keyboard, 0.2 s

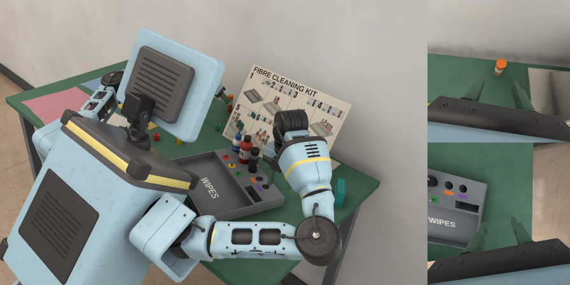R 231 769 937, 1 100 0, 77 0 -64, 52. L 81 837 1576, 51 77 39, 61 0 -79, 55. Base. Camera 920, 3 56 83, 100 -6 0

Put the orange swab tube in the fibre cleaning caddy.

L> d12 f7 w10 x3
